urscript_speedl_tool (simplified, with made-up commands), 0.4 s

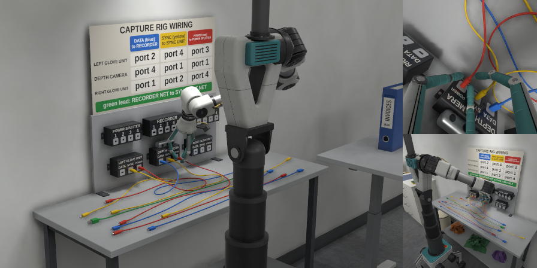R -84 759 2449, -18 93 33, -61 16 -78, 24, tips 0 -21 200, 17 9 200, -12 9 199. Base. Camera 843, 0 26 97, 100 -1 0

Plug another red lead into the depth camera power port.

speedl(in_tool([0.008, -0.001, -0.030, 0.00, 0.00, 0.00]), a=5)
rq_move(208)
set_thumb([0.000, 0.004, -0.002])
set_index([0.000, 0.000, 0.000])
set_middle([-0.012, 0.004, 0.001])
set_base([0.000, 0.000, 0.000])
